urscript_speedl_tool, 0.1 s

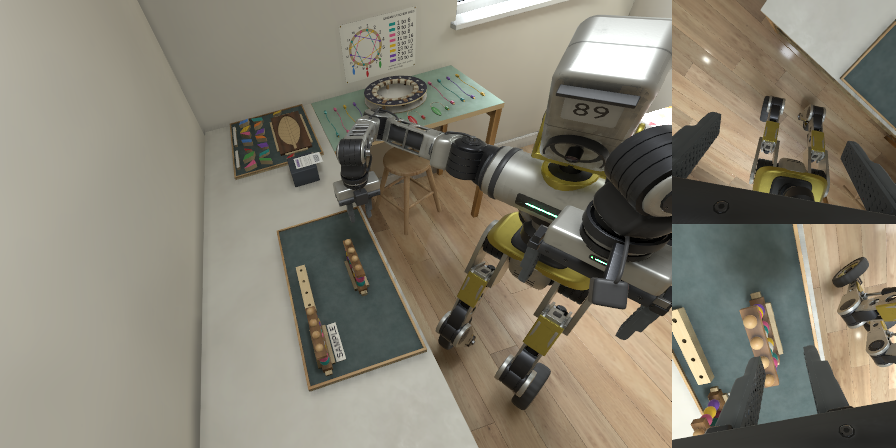R -31 660 654, 0 100 0, 96 0 27, 36. L 248 425 228, 0 100 0, -67 0 74, 110. Base. Camera 891, -11 72 69, 99 15 0

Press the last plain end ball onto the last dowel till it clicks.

halt
